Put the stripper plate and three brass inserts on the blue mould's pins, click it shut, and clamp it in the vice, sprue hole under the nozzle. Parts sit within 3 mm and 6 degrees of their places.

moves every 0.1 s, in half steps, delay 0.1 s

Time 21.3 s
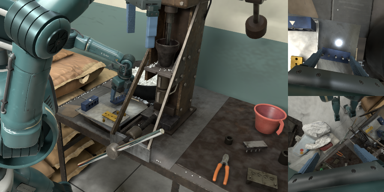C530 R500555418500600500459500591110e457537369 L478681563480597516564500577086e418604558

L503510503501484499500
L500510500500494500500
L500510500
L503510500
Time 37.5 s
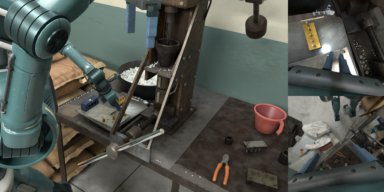C530 R500555418500600500459500591110e457537369 L480682536544587523545500411018e399608564

hold
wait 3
L498506504500502500500
L495512507
L495516507
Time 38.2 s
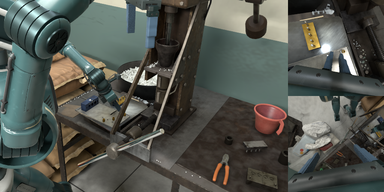C530 R500555418500600500459500591110e457537369 L480683536544587522545500411018e399608564

L497514505
L500510503
L501506501
hold
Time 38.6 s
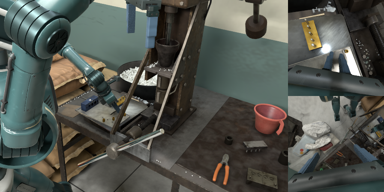C530 R500555418500600500459500591110e457537369 L479686537544587522544500410018e398609565

hold
L500500500
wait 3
L500498500
L499488499500498500500
L497480500501496499500
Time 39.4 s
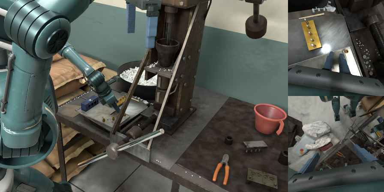C530 R500555418500600500459500591110e457537369 L479686537544587522545500410018e398609565

L496478501500490500500
L494482500500482500500
L496494498500484500500
L499502499500490500500
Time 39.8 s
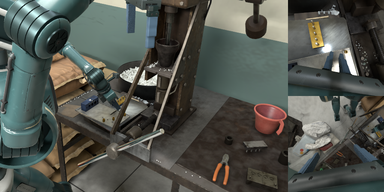C530 R500555418500600500459500591110e457537369 L479681537542587527553500415018e398608565

hold
L499502501500498500500
hold
hold
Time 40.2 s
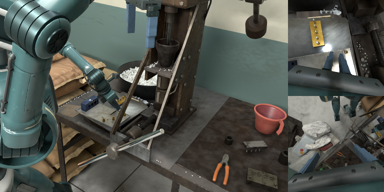C530 R500555418500600500459500591110e457537369 L478682537541587528556500417018e399609564

hold
L498506504
L495512507
L495514507
L497514505499500499500
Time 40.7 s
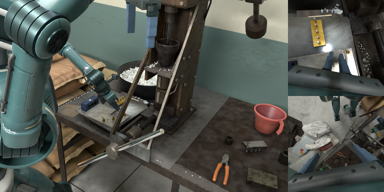C530 R500555418500600500459500591110e457537369 L478684538541587528556500417018e399609565

L500510503
L501506501
hold
hold
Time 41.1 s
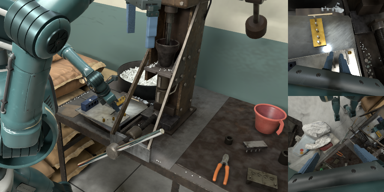C530 R500555418500600500459500591110e457537369 L478686539542587528556500417018e398610565

L499500499
hold
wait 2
L500498500
L496490496500496500500e503492500
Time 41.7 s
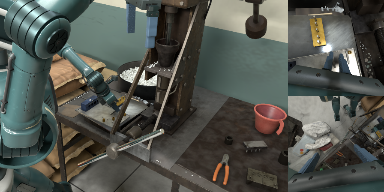C530 R500555418500600500459500591110e457537369 L477686539542587528556500417018e398610565

L489480485500490500500e510488499
L475478460500478500500e524492494
L461482441501466501500
L454492431501460501500
